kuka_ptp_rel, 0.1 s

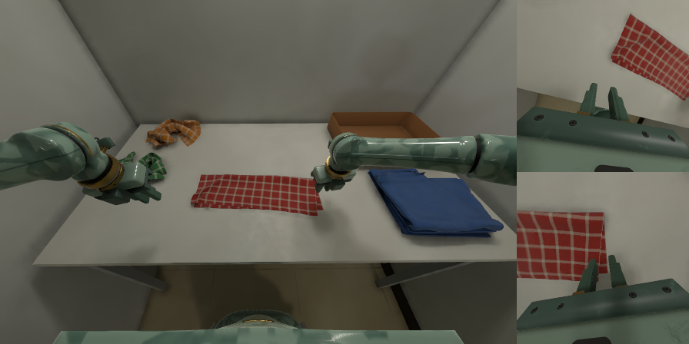R joints 95 45 -109 104 94 -77 77, 502 -224 67, 18 -1 -98, 15 -99 4, 22. L joints 88 75 -85 133 105 -90 95, 398 281 173, 22 -13 -97, 15 -97 17, 22. Torso joints 321. Base. Head 0 49. Camera 151 0 554, 66 0 -75, 0 -100 0

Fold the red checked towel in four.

R: PTP_REL {A1 -0.26, A2 -0.44, A3 0.20, A4 -1.14, A5 0.46, A6 0.37, A7 1.40}
L: PTP_REL {A1 0.36, A2 -0.17, A3 0.25, A4 -0.08, A5 0.89, A6 -0.94, A7 -1.97}
